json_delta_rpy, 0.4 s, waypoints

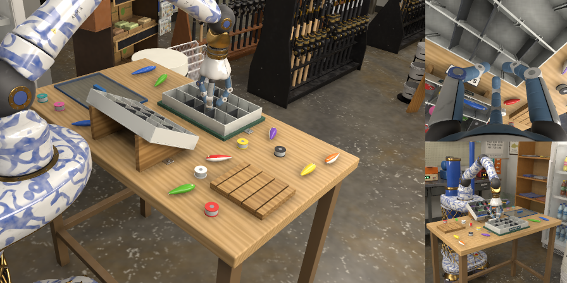R 613 -56 79, 2 6 -100, 4 -100 -6, 26, tips 0 -21 147, 18 11 147, -18 11 147. Base. Camera -226 -800 647, 64 56 -53, 68 -73 6

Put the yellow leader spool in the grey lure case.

{"arm": {"position": {"x": -9.7, "y": -75.5, "z": -0.3}, "rotation": {"roll": -2.0, "pitch": -0.3, "yaw": 29.5}, "grip": 0.27, "thumb": {"thumb_x": 0.0, "thumb_y": -6.6, "thumb_z": 0.0}, "index": {"index_x": 6.5, "index_y": 2.9, "index_z": 0.0}, "middle": {"middle_x": -5.7, "middle_y": 2.9, "middle_z": 0.0}}, "base": {"forward": -0.1, "left": 0.0, "turn_left": 0.0}}
